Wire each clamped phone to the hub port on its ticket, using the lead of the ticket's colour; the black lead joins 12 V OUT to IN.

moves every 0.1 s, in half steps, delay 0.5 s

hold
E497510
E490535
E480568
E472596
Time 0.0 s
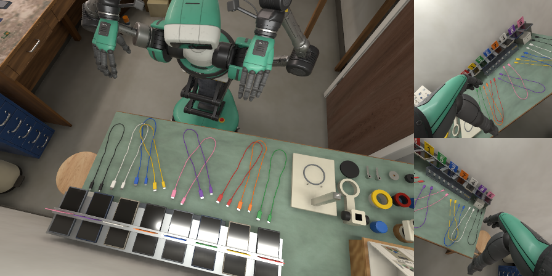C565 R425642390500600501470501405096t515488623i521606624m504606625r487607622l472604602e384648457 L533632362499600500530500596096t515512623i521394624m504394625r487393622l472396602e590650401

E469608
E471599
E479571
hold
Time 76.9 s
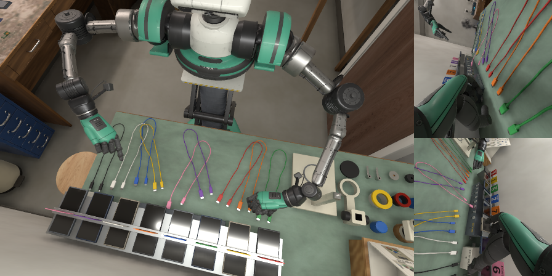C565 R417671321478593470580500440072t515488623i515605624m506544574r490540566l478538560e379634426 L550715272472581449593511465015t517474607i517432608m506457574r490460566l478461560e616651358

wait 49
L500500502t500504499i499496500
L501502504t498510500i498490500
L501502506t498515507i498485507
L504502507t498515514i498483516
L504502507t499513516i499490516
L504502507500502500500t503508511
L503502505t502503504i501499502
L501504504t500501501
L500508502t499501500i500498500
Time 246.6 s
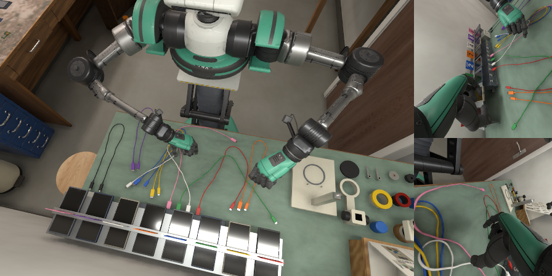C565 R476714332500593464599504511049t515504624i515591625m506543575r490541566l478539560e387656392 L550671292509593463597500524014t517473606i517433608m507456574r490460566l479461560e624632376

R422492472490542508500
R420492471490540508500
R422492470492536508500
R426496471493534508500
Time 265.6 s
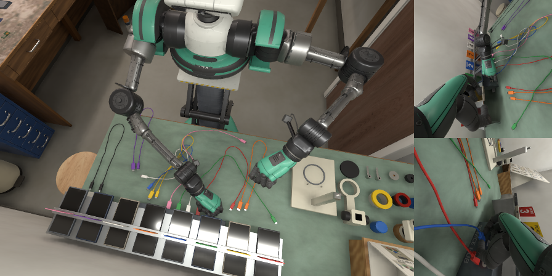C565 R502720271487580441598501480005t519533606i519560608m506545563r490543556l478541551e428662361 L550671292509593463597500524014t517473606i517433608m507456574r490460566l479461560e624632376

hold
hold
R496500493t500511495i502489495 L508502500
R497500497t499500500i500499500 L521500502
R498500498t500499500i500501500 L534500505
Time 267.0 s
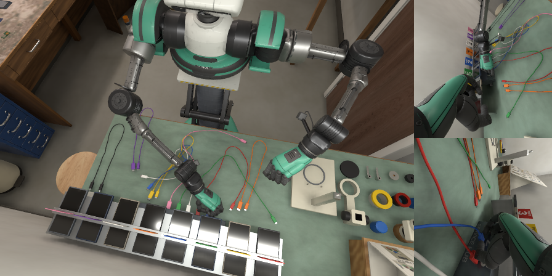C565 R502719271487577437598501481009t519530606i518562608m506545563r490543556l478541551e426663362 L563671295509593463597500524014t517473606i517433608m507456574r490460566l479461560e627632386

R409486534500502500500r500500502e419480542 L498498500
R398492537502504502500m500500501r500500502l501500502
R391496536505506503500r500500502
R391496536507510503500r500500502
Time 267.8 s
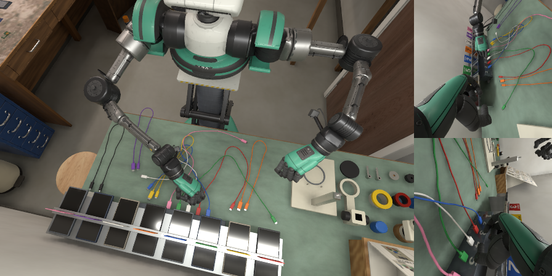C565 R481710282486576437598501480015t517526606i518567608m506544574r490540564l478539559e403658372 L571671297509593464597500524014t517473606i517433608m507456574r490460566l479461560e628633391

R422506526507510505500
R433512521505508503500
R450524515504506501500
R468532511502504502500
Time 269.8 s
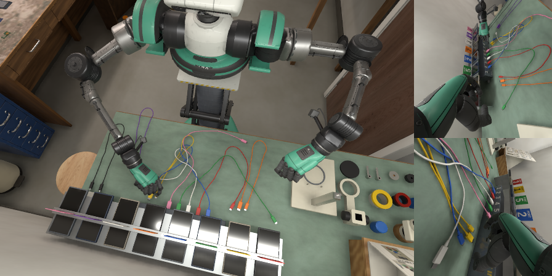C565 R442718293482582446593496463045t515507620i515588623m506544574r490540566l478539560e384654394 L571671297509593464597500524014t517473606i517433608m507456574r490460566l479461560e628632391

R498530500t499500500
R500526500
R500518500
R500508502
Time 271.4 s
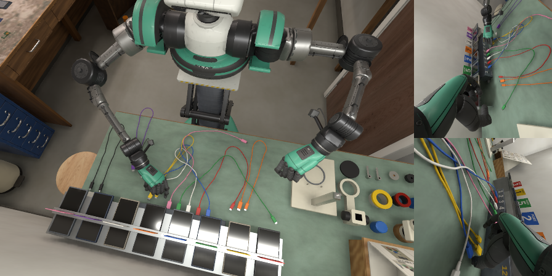C565 R448726294486581444592490463050t512503624i515591625m506544574r490540566l478539560e387660394 L571671297509593464597500524014t517473606i517433608m507456574r490460566l479461560e628632391

R500476502
R498476502t498500500
R493482508501500504500t495500500
R487488513504502509500
R478494521507502515500
R472498529508502519500t499500500
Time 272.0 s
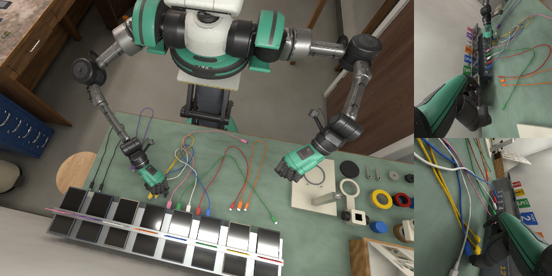C565 R448724294486582444592490463049t519503624i515591625m506544574r490540566l478539560e386660395 L571671297509593464597500524014t517473606i517433608m507456574r490460566l479461560e628632391

R470500529509504521500
R473502526508504519500
R485506516
R495512505
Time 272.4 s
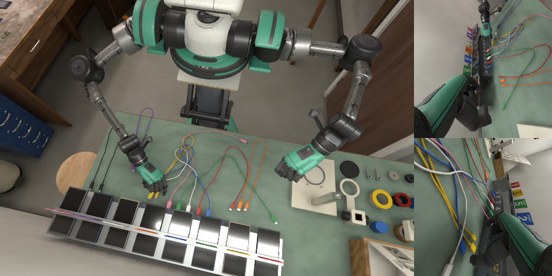C565 R446720296484582445592493462049t516503624i515591625m506544574r490540566l478539560e385658396 L571671297509593464597500524014t517473606i517433608m507456574r490460566l479461560e628632391

R500518502
R500522500
R500520500
R500514500
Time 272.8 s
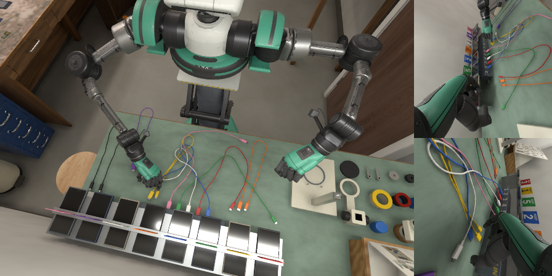C565 R440720302471582450591508460049t515503624i515591625m506544574r490540566l478539560e383655399 L571671297509593464597500524014t517473606i517433608m507456574r490460566l479461560e628632391

hold
hold
R500502500
hold
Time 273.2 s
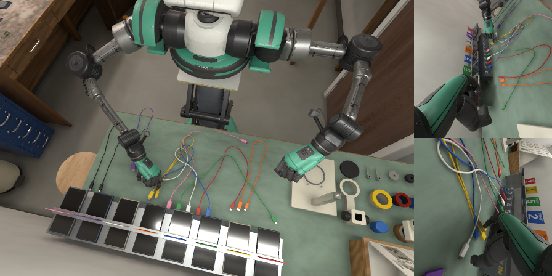C565 R439724303470582451591510460049t515504624i515591625m506544574r490540566l478539560e383657399 L571671297509593464597500524014t517473606i517433608m507456574r490460566l479461560e628632391

R500502500500500502500i501500500
hold
R500500498501500504500
Ri502500501
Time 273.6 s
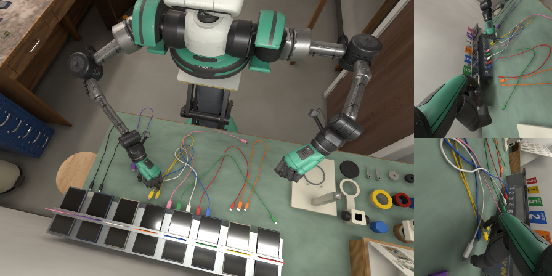C565 R439725303470582451591509460049t515503624i514590625m506544574r490540566l478539560e384657399 L571671297509593464597500524014t517473606i517433608m507456574r490460566l479461560e628632391

hold
Ri501501501
R498502498
R499502494i501501500
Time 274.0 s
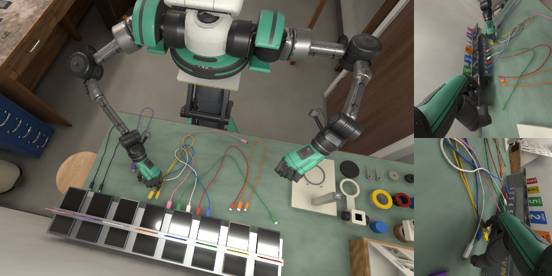C565 R439726303470582451591510460049t515503624i514590625m506544574r490540566l478539560e384657399 L571671297509593464597500524014t517473606i517433608m507456574r490460566l479461560e628632391

R497502488
R496502482
R495502479
R495500477
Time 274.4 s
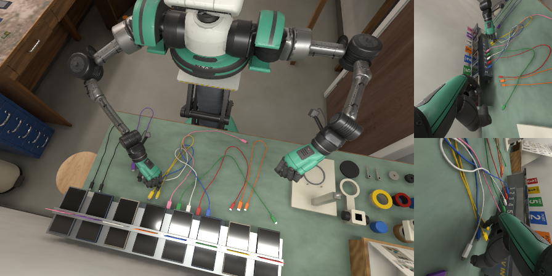C565 R439725303469581451591511460048t515503624i515590626m506544574r490540566l478539560e384657399 L571671297509593464597500524014t517473606i517433608m507456574r490460566l479461560e628632391

R497500476
R505500478i500501499
R513502483
R515500486500500500500
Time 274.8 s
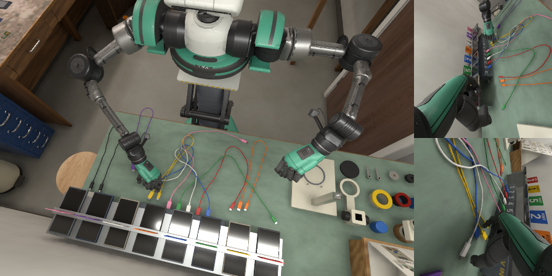C565 R439725300469581451591511461049t515503624i515590626m506544574r490540566l478539560e384657397 L571671297509593464597500524014t517473606i517433608m507456574r490460566l479461560e628632391

R518500490
R517500492
R515500495
R507500496
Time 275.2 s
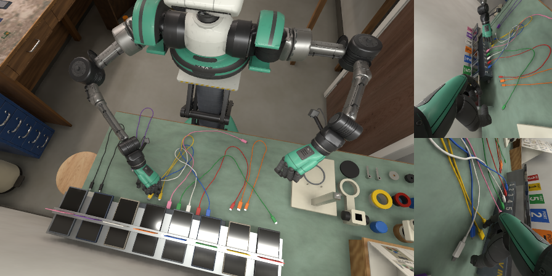C565 R439725296469581451591511461049t515503624i516590626m506544574r490540566l478539560e386658394 L570671297509593464597500524014t517473606i517433608m507456574r490460566l479461560e628632391

hold
Ri500501501
hold
Rt500501499i500497496
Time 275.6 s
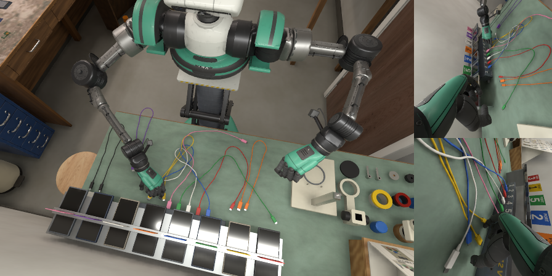C565 R442725294469581451591511461049t515503624i515590625m506544574r490540566l478539560e388659391 L571671297509593464597500524014t517473606i517433608m507456574r490460566l479461560e628632391

R498500498499502496500t500505494i500490487
R495502495496504491500t501511486i501488483
R492502493493504489500t500510484i501490487
R493502495493504489500t500509488i501490494
R493500495495504489500t501511494i501490498
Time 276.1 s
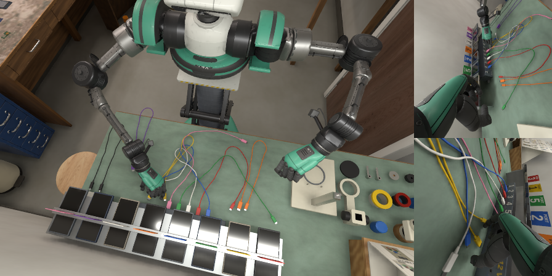C565 R443725293469581451591511461049t515503624i515591626m506544574r490540566l478539560e389660390 L571671297509593464597500524014t517473606i517433608m507456574r490460566l479461560e628632391

R493502495495504489500t501510498i500495500
Rt501504499i501496500
Ri500498500
R500498500
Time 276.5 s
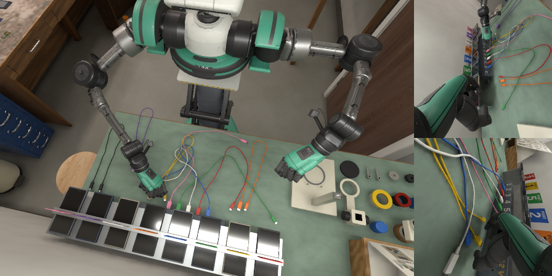C565 R443726292472582450591505458032t516514612i516578609m506544574r490540566l478539560e388660392 L571671297509593464597500524014t517473606i517433608m507456574r490460566l479461560e628632391

Rt500502500
Rt500503499i501495498m500500499r500500499l501500499
Rt500501500i500500499m499500500r501500500l501500500
Rt500501500i500501500m500500501r501500500
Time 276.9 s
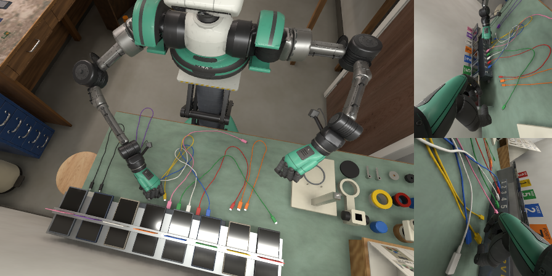C565 R442726291477582448590497456018t517524606i517569608m506544574r490540566l478539560e388661393 L571671297509593464597500524014t517473606i517433608m507456574r490460566l479461560e628632391

R500500500m500500501r500500501
R500504500r499500500
R500510500
R500518500
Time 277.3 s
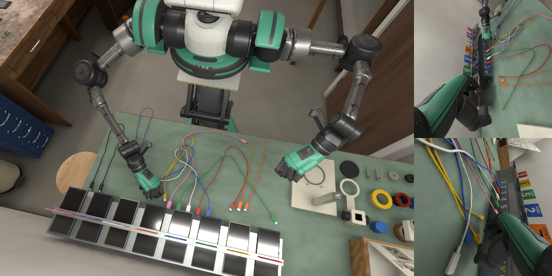C565 R442726291477582448590497456015t517525606i517567607m506544574r490540566l479539560e388661393 L571671297509593464597500524014t517473606i517433608m507456574r490460566l479461560e628632391

R502520502
R502518502
R500514500
Rt501500501
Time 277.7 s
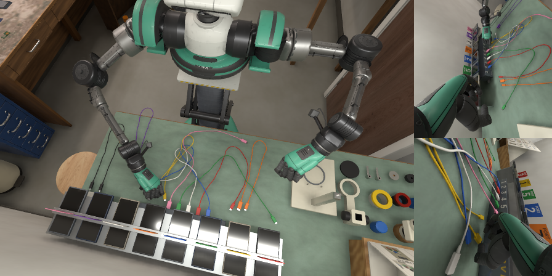C565 R442726291477582448590497456015t517526606i517567607m506544575r490540566l479539560e388661393 L571671297509593464597500524014t517473606i517433608m507456574r490460566l479461560e628632391

Ri500500501
hold
hold
R498508500t502504501i501496501
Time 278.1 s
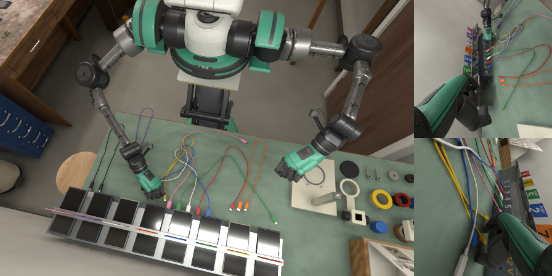C565 R442730291477582448590497456015t517526606i517567607m506544575r490540566l479539560e389663393 L570671297509593464597500524014t517473606i517433608m507456574r490460566l479461560e628632391

R498506500
Ri500495500
Rt501503500i500495500
Ri501495500
Ri501495500
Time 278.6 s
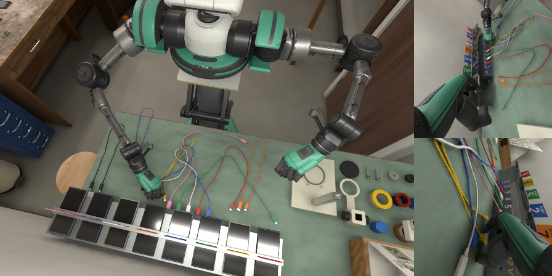C565 R442730291477582447590497456014t516527606i517567607m506544575r490540566l479539560e389663393 L571671297509593464597500524014t517473606i517433608m507456574r490460566l479461560e628632391

Rt501502500i501495500
Rt501500500i500498500
Rt501503499i500497499m500500499r500500499l500500499
Rt501507497i501493496m500500497r500500497l500500497
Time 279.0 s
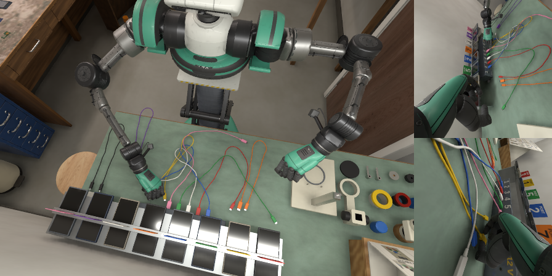C565 R442730291477582447590497456008t517531606i518563608m506544574r490540566l479539560e389663393 L571671297509593464597500524014t517473606i517433608m507456574r490460566l479461560e628632391

Rt502510495i502490494
Ri502490495m500500497r500500497l501500497
Rt502511496i502489495m500500497r500500497l501501498
R496506501m500500497l501501498
R496494501m500500497r500500497l500500498
R496480501
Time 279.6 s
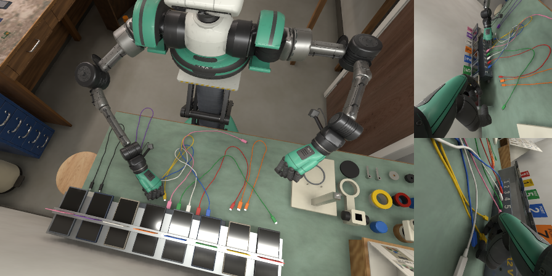C565 R442730291477582447590497456005t517533606i518560607m506544573r490540565l479539559e389663393 L571671297509593464597500524014t517473606i517433608m507456574r490460566l479461560e628632391

R500456502t501509495i502490495m500500497r500501497l500500498
R505438505t500505497i501494497m500500497r500501497l500501498
R513420511500498500500t500504498i501495498m500500497l500501498
R524410515502496500500m500500497r500501498l500501498
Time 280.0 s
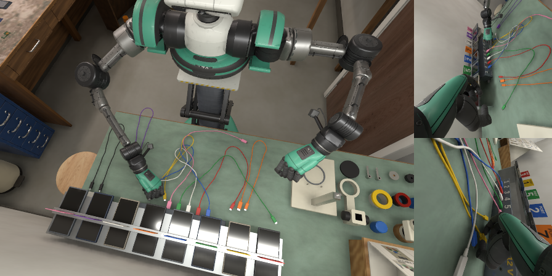C565 R442730291477582447590497456004t517533606i518560608m506544569r490540561l479540555e389663393 L571671297509593464597500524014t517473606i517433608m507456574r490460566l479461560e628632391

R555414516502494500500t500505497i501494497m500501498
R587428515502492502500t500506497i501493497r500501499l500501499e511486467
R613450503502492502500t500505497i501494497m500501499r500502499e534500441
R629470490502492502500t500504498i501495497e555512424
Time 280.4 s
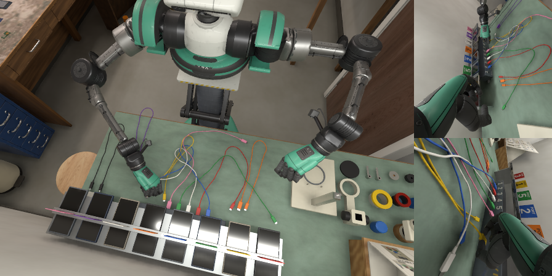C565 R442720292477582448590497456004t518533606i518560608m506544565r490541558l478541553e387660394 L570671297509593464597500524014t517473606i517433608m507456574r490460566l479461560e628632391

R635488480504492499500e570518419
R632502477504492499500
R629514473502492500500t500505497i501494497
R625524470500494500500t500506497i501493497
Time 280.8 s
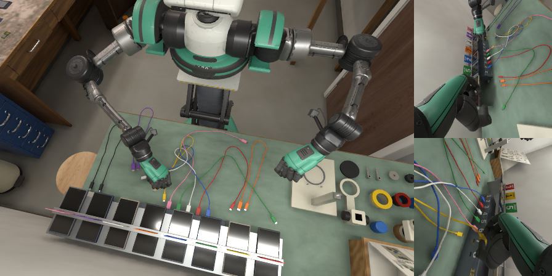C565 R456703295479582447592498461005t518533606i518560608m506545563r490542556l478542551e386655391 L570671297509593464597500524014t517473606i517433608m507456574r490460566l479461560e628633391

R612538467500494500500t500507496i502492496
R595550465t500508496i502491495
R569558462500498500500t501510495i502490494
R545558461t501511495i502489494
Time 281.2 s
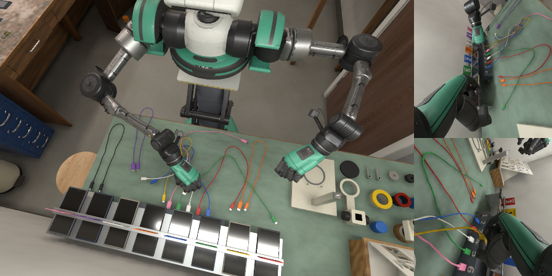C565 R485701291482584448594500466005t518533606i518560608m506545562r490543556l478542551e401658375 L571671297509593464597500524014t517473606i517433608m507456574r490460566l479461560e628632391

R523554464
R510546469
R501536475
R498524482
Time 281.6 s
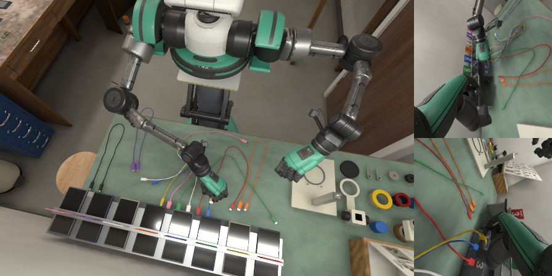C565 R506708285483584449595500469005t517533606i519560608m506545562r490543556l478542551e422663364 L571671297509593464597500524014t517473606i517433608m507456574r490460566l479461560e628632391

R498512490t501509496i500490495
Rt501506497i499493496
R498500500t501505498i499494497
Ri501493497
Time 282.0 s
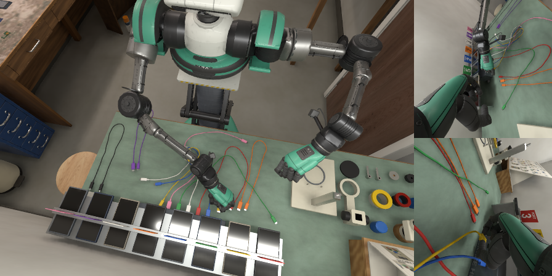C565 R513720277483584449595501469004t517533606i520559608m506545562r490543556l478542551e434666361 L571671297509593464597500524014t517473606i517433608m507456574r490460566l479461560e628632391

hold
hold
hold
hold
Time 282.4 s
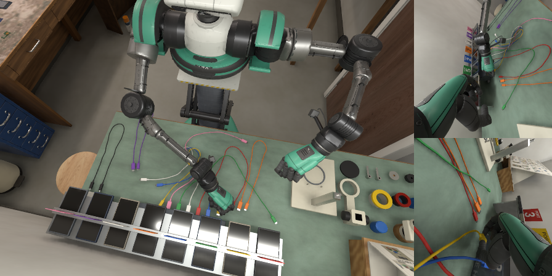C565 R513723275483584448595500469005t517533606i518560608m506545562r490543556l478542551e436667361 L571671297509593464597500524014t517473606i517433608m507456574r490460566l479461560e628632391

R501494496502498500500
R502486489502496500500
R501486487502496500500e506482490
R500492490
R501494494
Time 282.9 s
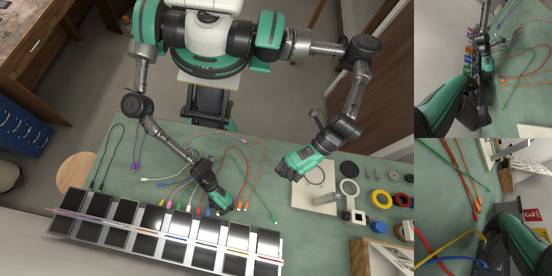C565 R513723275483584448595500470005t517533607i518559608m506545562r490543556l478542551e436667361 L571671297509593464597500524014t517473606i517433608m507456574r490460566l479461560e628632391

hold
hold
hold
hold
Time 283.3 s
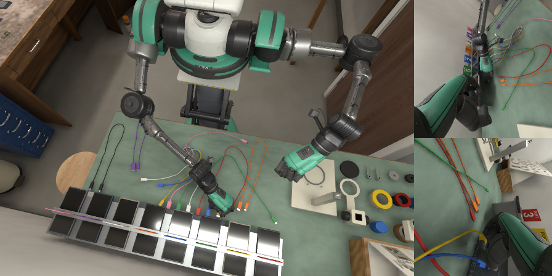C565 R513721274484585449596501471005t517533607i518559608m506545562r490543556l478542551e437665360 L571671297509593464597500524014t517473606i517433608m507456574r490460566l479461560e628632391

hold
hold
R498500500504500499500
hold
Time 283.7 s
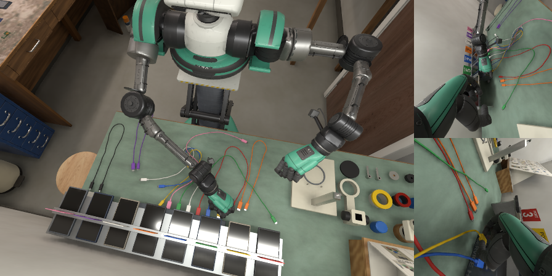C565 R513720273485585449596501472005t517533607i518559608m506545562r490543556l478542551e438664360 L571671297509593464597500524014t517473606i517433608m507456574r490460566l479461560e628632391

R499498496
R499498494502500500500
R499498494
R499500494
R499500494
